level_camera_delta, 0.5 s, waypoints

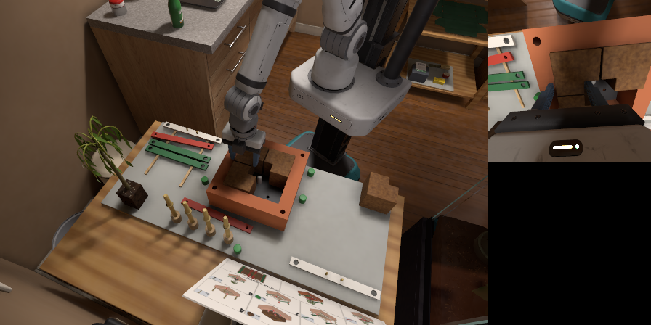R -9 686 497, 0 100 -1, 93 0 -38, 62. Camera 797, -1 82 57, 100 1 0

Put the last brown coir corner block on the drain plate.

R502483501501500501503
